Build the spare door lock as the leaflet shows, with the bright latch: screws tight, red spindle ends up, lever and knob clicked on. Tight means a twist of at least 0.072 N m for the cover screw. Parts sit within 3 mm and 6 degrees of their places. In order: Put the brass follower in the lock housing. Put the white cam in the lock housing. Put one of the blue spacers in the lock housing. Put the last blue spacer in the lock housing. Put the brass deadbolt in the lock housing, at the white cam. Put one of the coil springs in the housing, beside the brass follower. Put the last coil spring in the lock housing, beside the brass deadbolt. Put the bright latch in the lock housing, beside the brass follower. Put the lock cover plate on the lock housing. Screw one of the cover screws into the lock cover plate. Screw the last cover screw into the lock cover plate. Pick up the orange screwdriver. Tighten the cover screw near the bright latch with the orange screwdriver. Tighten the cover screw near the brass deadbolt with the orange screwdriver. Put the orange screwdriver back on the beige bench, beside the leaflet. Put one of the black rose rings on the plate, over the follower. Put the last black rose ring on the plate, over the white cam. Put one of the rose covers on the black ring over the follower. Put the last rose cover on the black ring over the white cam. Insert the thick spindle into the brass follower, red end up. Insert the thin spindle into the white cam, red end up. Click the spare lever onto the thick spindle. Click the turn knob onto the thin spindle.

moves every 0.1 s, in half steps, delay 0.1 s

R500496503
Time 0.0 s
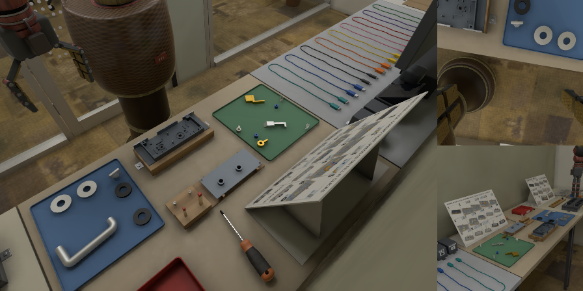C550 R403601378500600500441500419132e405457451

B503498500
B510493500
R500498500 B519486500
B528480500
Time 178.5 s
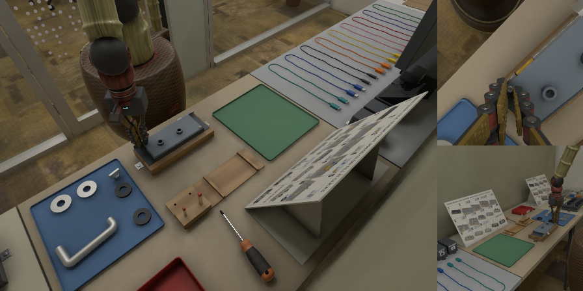C550 R440646379500600500600500500007e425492439

hold
R497498503499548499500
R496498504499596499500
R495498506500618500500
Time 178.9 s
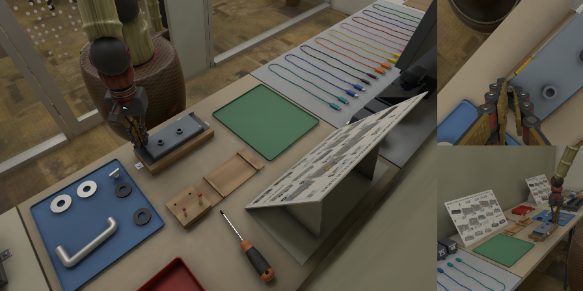C550 R440646379501600499597499476007e425492439

R495498506500618500500
R496498507501620499500
R496498507501620499500
R498498509503620500500
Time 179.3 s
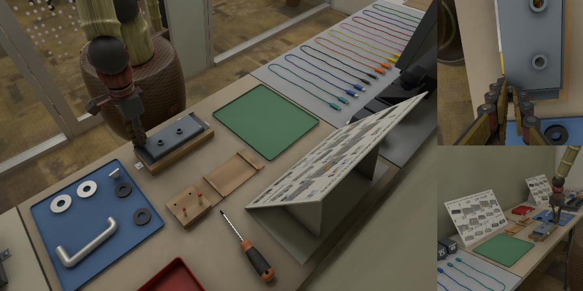C550 R439646380501600499544499410007e424492440

R499498510503618500500
R500498508500618500500
R502498510500620500500
R503498508501620499500
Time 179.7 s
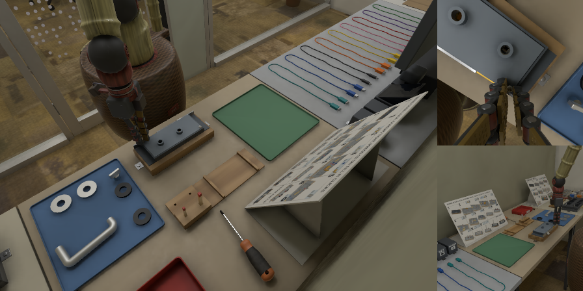C550 R439646381500600499460499408007e424492441

R503498508501618499500
R505498507501618499500
R506498505501620499500
R506498505501620499500
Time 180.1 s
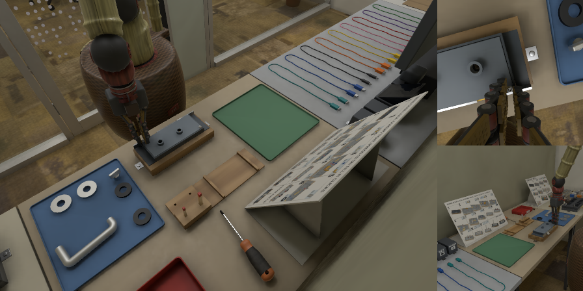C550 R440646382500600499404500472007e425492441

R507498504501620499500
R506498503500620497500
R507498501500618497500
R506498500501618499500
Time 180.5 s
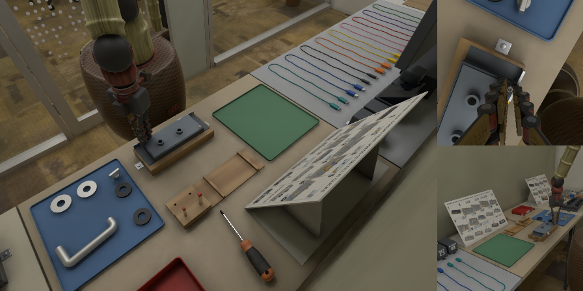C550 R441646382500600499417501556007e425492441

R504498498501620499500
R504498498500620500500
R503498497499620499500
R500498497499620499500
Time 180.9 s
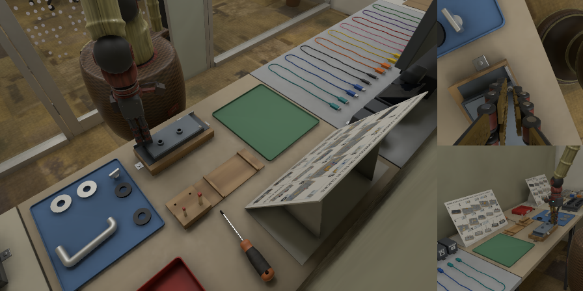C550 R442646381500600500489500599007e426492440

R500496497499620499500
R499496499500620500500
R499496499500612500510
R497494500500572500508
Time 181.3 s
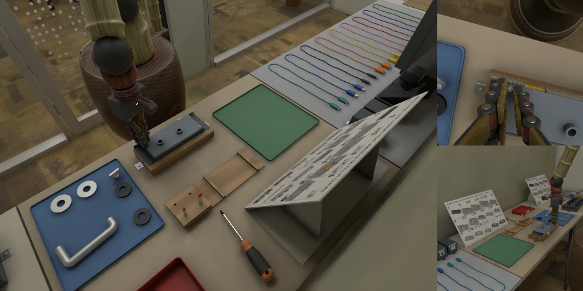C550 R441646380500600500569500572007e426492439

hold
hold
R500496503
hold
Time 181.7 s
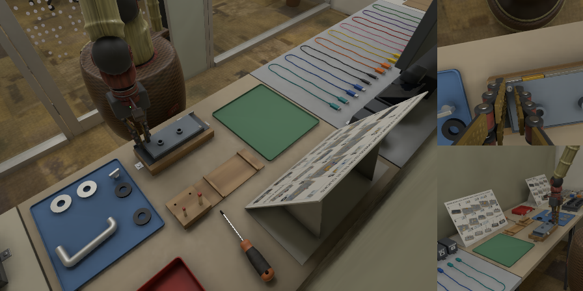C550 R441646380500600500583500556015e425492439

R500498500499492499500
R503496503499452499500
R503496506500408500500
R503496508500386500500
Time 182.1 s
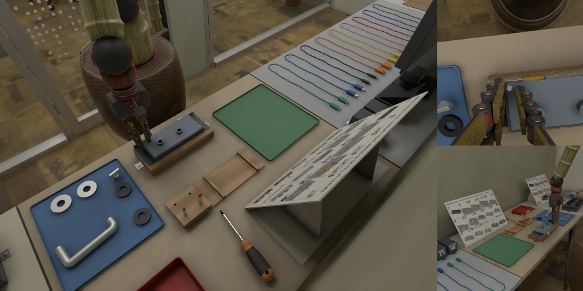C550 R441646380501600499568500574015e426492439

R500498508500382500500
R500498508500380500500
R499496507500380500500
R498496509500380500500
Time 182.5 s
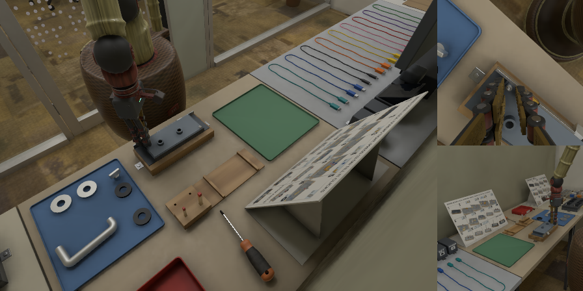C550 R442646381500600500487500599015e426492440

R495498509500380500500
R495498506500380500500
R495496506499382499500
R493496505499382499500
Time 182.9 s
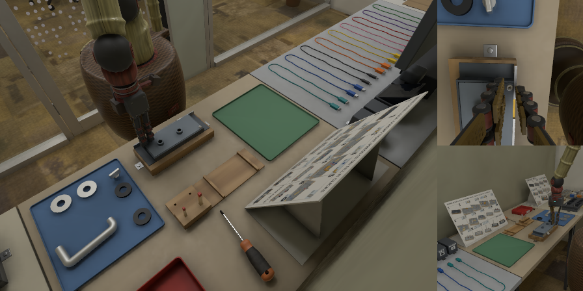C550 R441646382500600500416500553015e425491441

R493498505500380500500
R493498502499380501500
R494498500499380501500
R493496499500382500500
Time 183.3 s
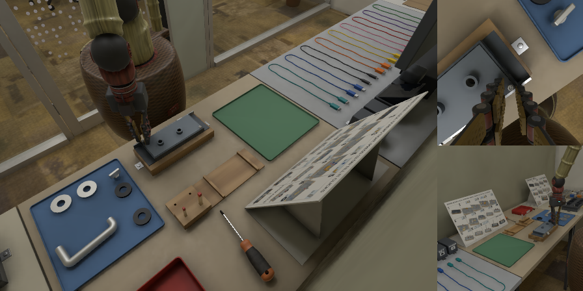C550 R440646382501600499405500470015e425492441

R493496499500382500500
R494496497499380501500
R497498497499380501500
R498498496500380500500
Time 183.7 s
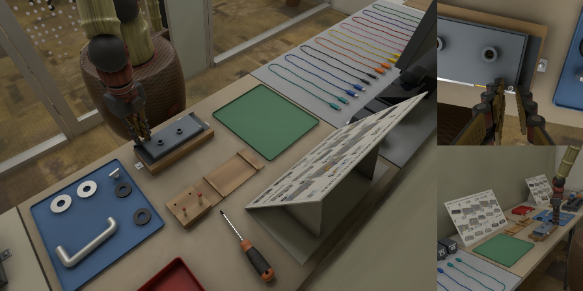C550 R439646382500600499462500407015e424492441

R500498494500382500500
R500496494499382499500
R501496496499380499500
R503496497499380501500
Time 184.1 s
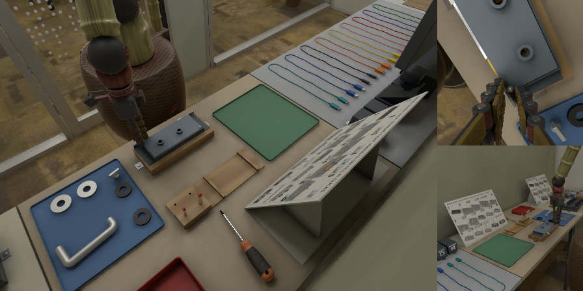C550 R439646380501600500547499412015e424492440

R504498498499380501500
R506498500500382500500
R506498500499390499485
R504498501499430499500
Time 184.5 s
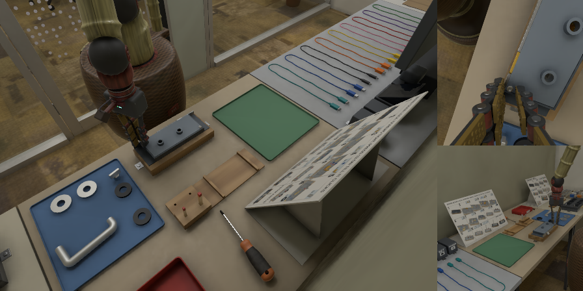C550 R440646379500600500598500479015e425492439

R500498503500472500500
hold
hold
R500496503
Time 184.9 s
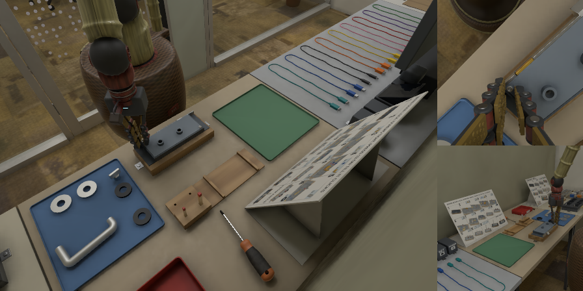C550 R440646379500600500600500500008e425492439

hold
hold
hold
hold
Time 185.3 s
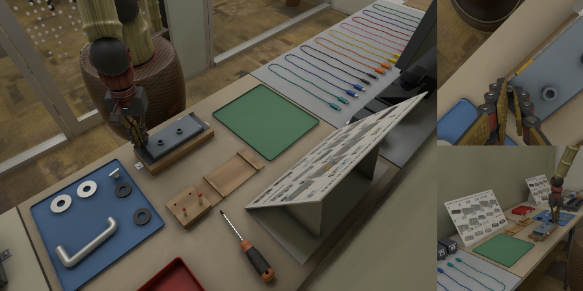C550 R440646379500600500600500500007e425492439

hold
hold
R497496503500550500500
R494496503500598500500
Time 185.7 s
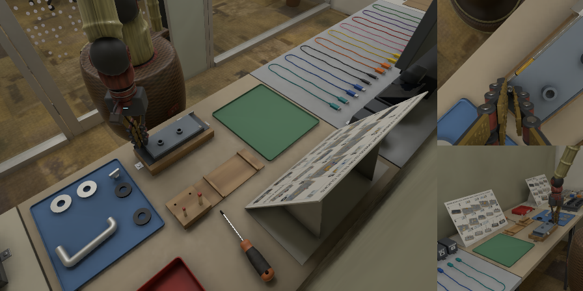C550 R440646379500600500600500497007e425492439

R495496506500618500500
R495496506500618500500
R496496507500620500500
R498496509500620500500
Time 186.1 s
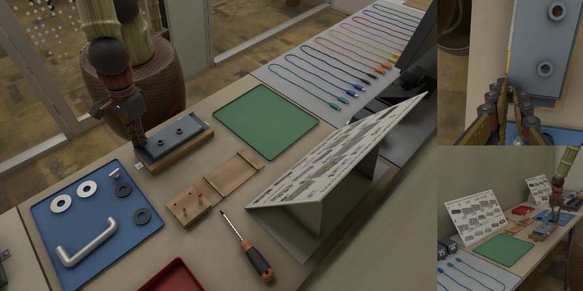C550 R439646380500600499563499422007e425492440

R498496509501618499500
R499496510501618499500
R500496508501620499500
R502496510500620500500
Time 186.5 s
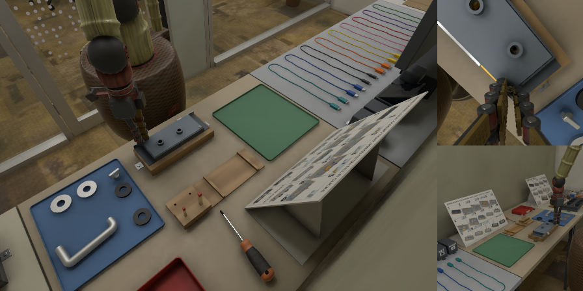C550 R439646381500600499481499402007e424492441

R503496508501620499500
R503496508501618499500
R505496507501618499500
R505496507501620499500
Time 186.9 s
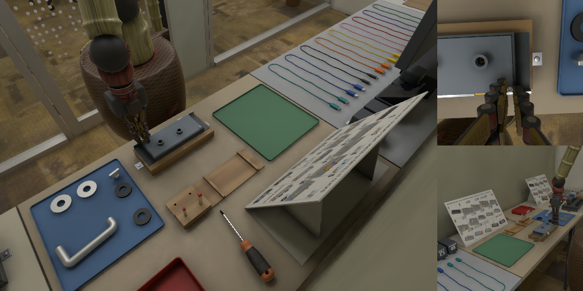C550 R439646382500600499412499452007e425492441

R506496505501620499500
R507496504501620499500
R506496503501620499500
R507496501500620497500
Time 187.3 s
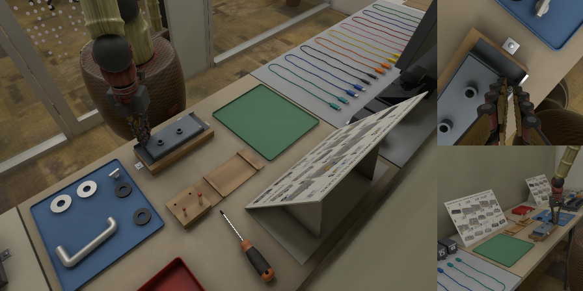C550 R441646382500600499407500537007e425492441

R506496500500620500500
R504496498500618500500
R504496498499618499500
R503496497499620499500
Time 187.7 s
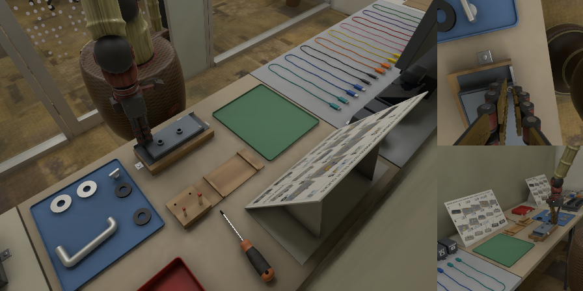C550 R441646381500600499468500595007e426492440

R500496497500622500500
R500496497500622500500
R499496499500620500500
R499494499500612500510
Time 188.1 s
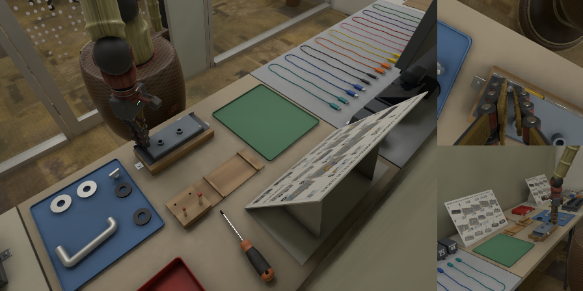C550 R441647380500600500552500585007e426492439

R497494500500572500508
hold
hold
R500498503500500500500
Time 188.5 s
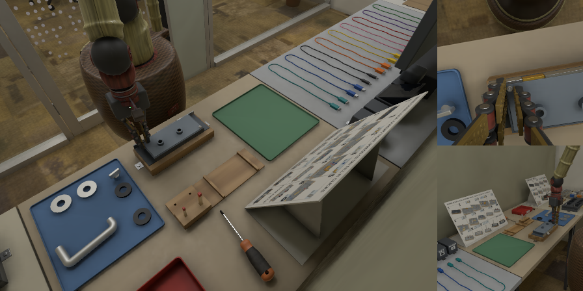C550 R441646380500600500583500556017e425492439

hold
R499498501500492500500
R500496503499454499500
R503496506499414499500
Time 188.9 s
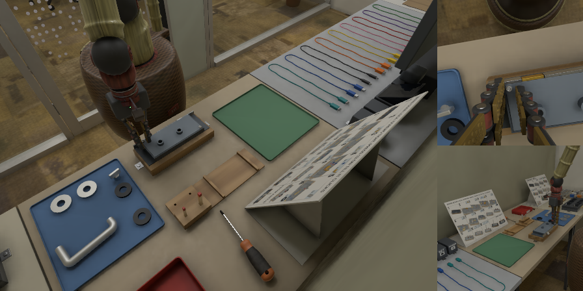C550 R441646380500600500580500561015e425492439

R503496508499392501500
R503496508499388501500
R502496507500388500500
R499496507500388500500
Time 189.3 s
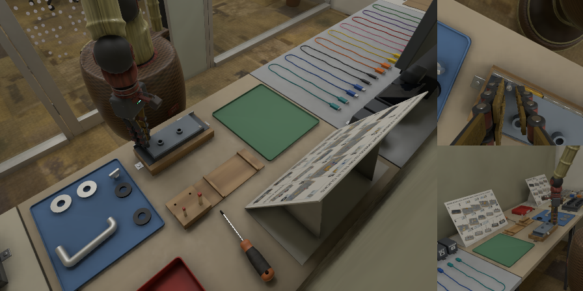C550 R442646381500600499514501599015e426492440

R496498507500388500500
R496498507500388500500
R496498507500388500500
R496496507500388500500
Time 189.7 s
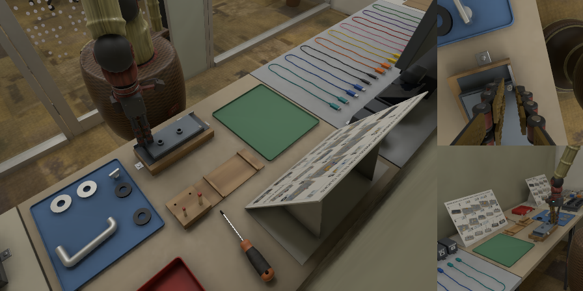C550 R441646382500600499437501578015e425492441

R495496506500388500500
R493498505500388500500
R492498503500388500500
R493498502500386500500
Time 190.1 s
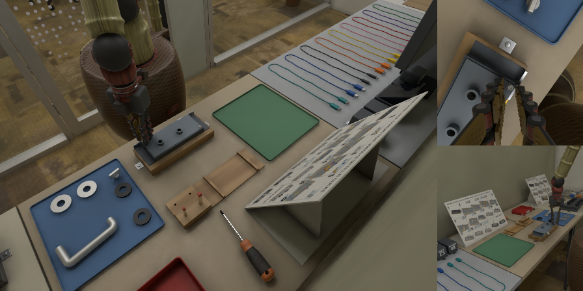C550 R440646383500600499400500507015e425492441

R494496500500386500500
R494496500500388500500
R494496497499388501500
R496498496497388500500
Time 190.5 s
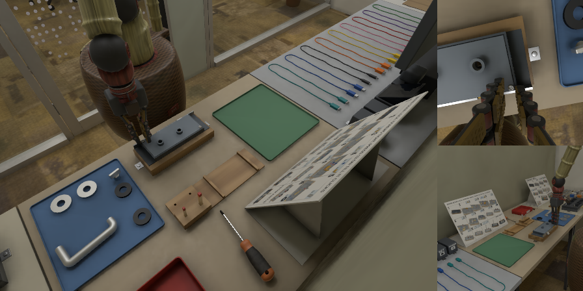C550 R439646382501600500428500431015e424492441

R497498497499388499500
R497498497500388500500
R498498496499388501500
R501498496499394501485
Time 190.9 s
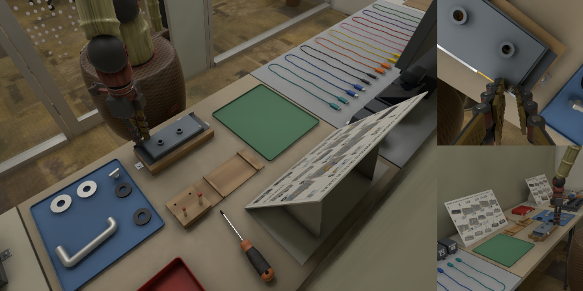C550 R439646381501600500502500400015e424492440

R501498499500432500500
hold
hold
hold
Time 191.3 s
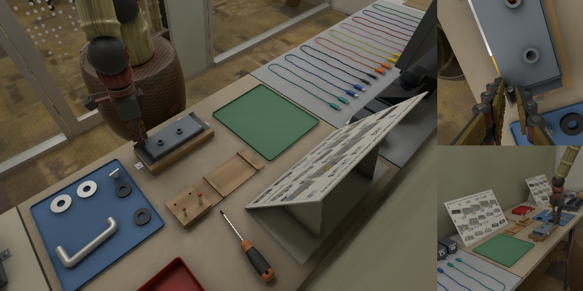C550 R439646380500600500541500409013e424492439

hold
hold
hold
hold
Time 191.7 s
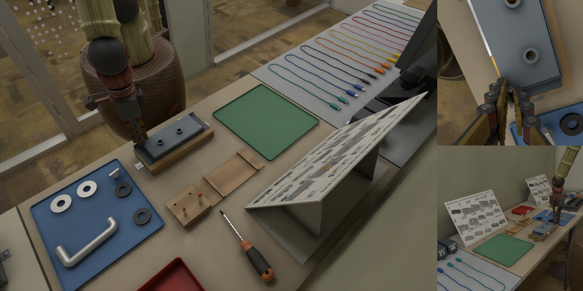C550 R439646380500600500540500409008e424492439

hold
hold
hold
R497496506500546500500
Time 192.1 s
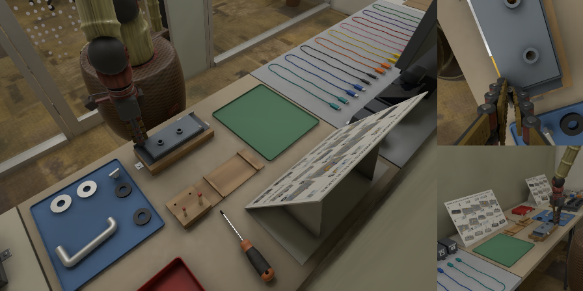C550 R439646380500600500540500408007e424492440

R498496509500590500500
R498496509500610500500
R499496510500612500500
R500496508500614500500
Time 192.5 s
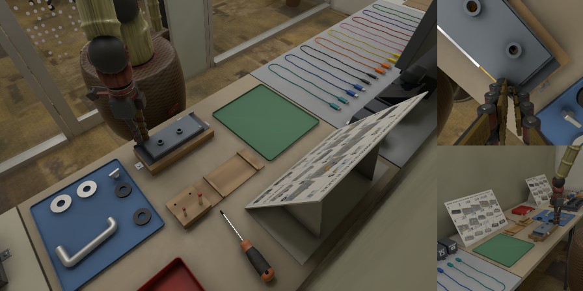C550 R439646381500600499479499402007e424492441

R502496510501614499500
R503496508501612499500
R503496508501612499500
R505496507501612499500
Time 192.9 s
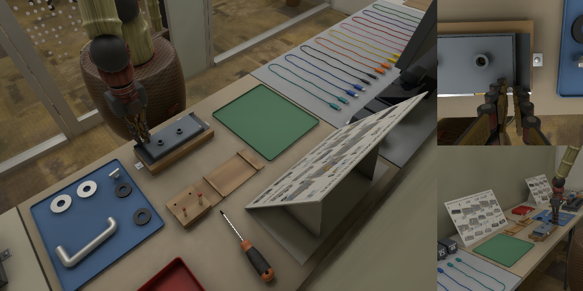C550 R440646382500600499409500458007e425492441

R505496507501614499500
R506496505501614499500
R507496504501614499500
R506496503501612499500
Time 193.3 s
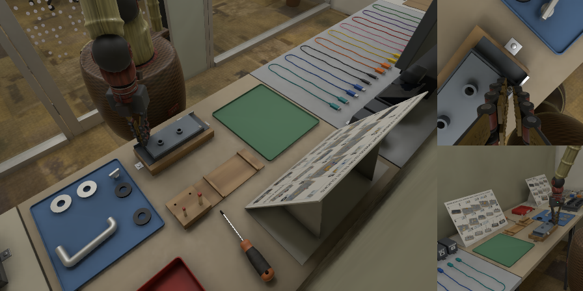C550 R440647382500600499404500529007e425492441

R506496503501612499500
R506496500501614499500
R504496498500614500500
R504496498500614500500
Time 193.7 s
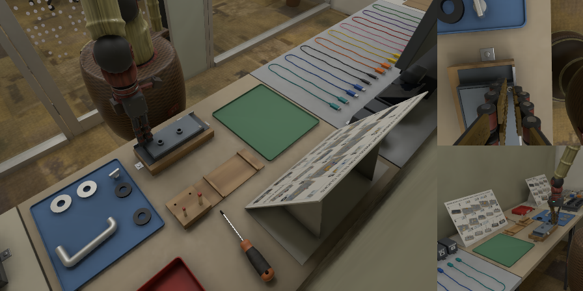C550 R441646381500600500456500590007e426492440

R501496499499614499500
R500496497499614499500
R497496497500614500500
R496496499500614500500
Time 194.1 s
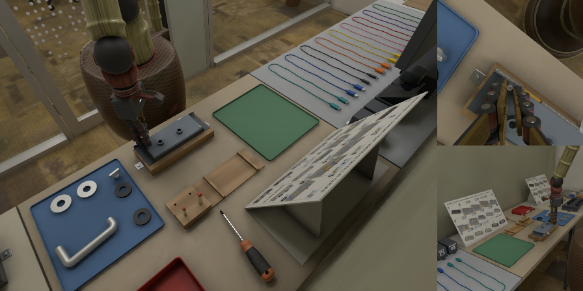C550 R442646380500600499536501593007e426492439

R494496500500606500500
R497496503500566500500
R500496503500526500500
hold
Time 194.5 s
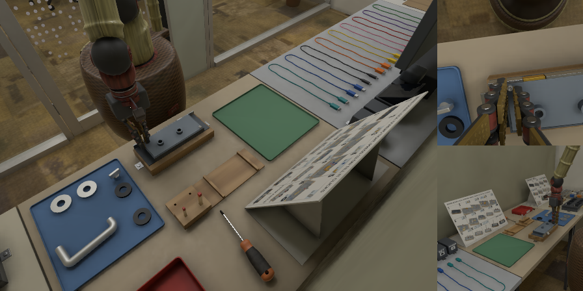C550 R441646380500600499583500556007e425492439

hold
R500496503500498500510
R500496503500498500508
hold
hold
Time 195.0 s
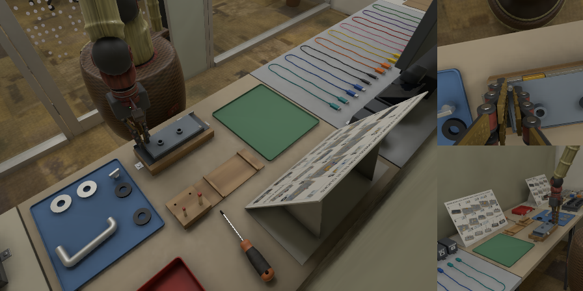C550 R441646380500600499583500556007e426492439

hold
hold
hold
hold
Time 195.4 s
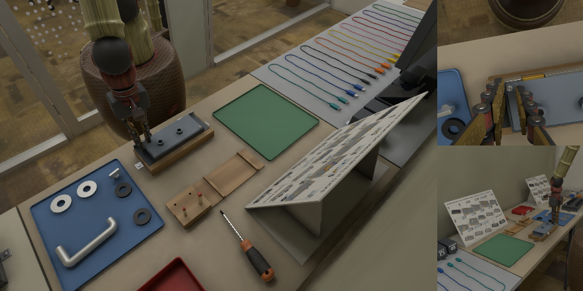C550 R441646380500600499583500556015e426492439

R500470503
R504446498500496500531
R523444478500474500500
R543460456500448500500
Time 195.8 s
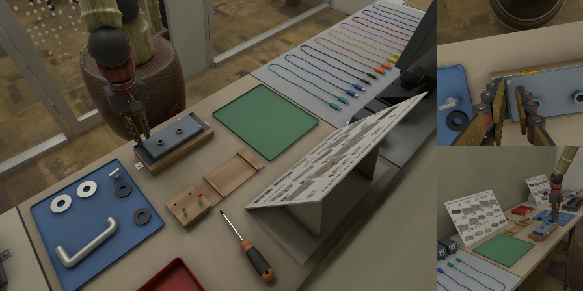C550 R443638378500600499579500562015e425489443

R555478440499436501500
R558490437499434501500
R557494441499432501500
R557492441497432500500
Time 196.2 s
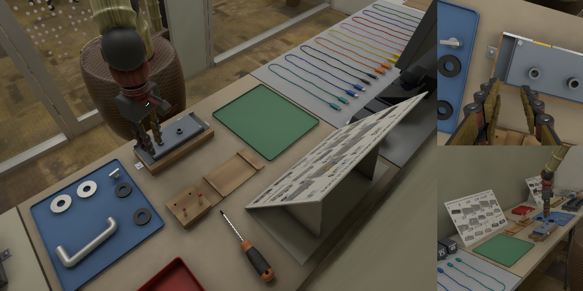C550 R455636365499600499540502591038e431492435

R557492441497432497500
R557494441497434497500
R557494441496434499500
R558494442496434499500
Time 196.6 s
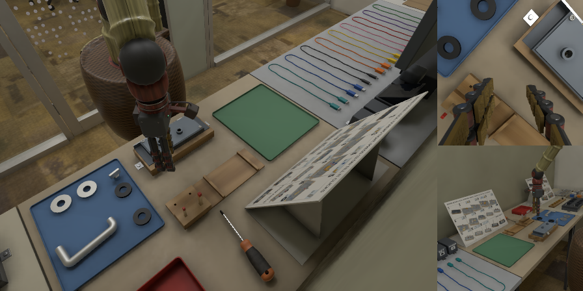C550 R468635352500600497492503600046e437497426

R558492442497432497500
R557492441497432497500
R557492441497434497500
R558494442497434497500
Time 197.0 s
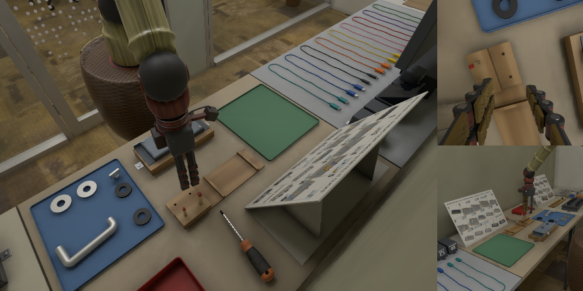C550 R480634339503600497445504584046e443502418

R558494442497432497500
R558494442497432497500
R557494441496434496500
R557492441496434496500
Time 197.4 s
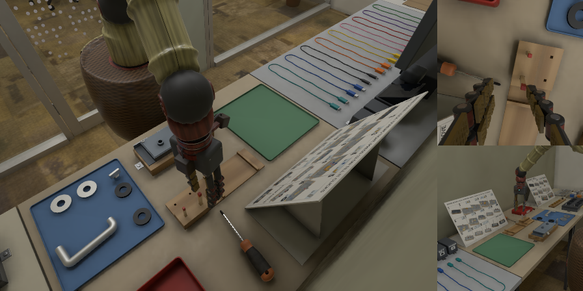C550 R493634326506600497412506547046e449510408

R558492442498434496500
R558494442498432496500
R558494442498432496500
R558494442498434496500
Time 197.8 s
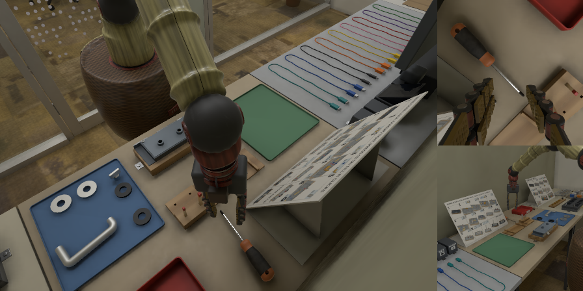C550 R506633313508600501400508499046e455521398

R558498442498434496500
R554510444498436496500
R546534453498444496500
R535558464497458497500
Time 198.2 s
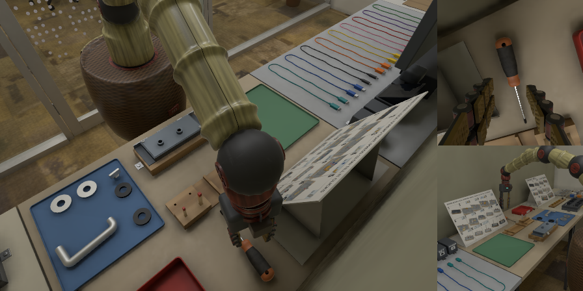C550 R517636301509599505411510455046e463539387

R519562482497476497500
R507548495
R500524503499498499500
R497508506
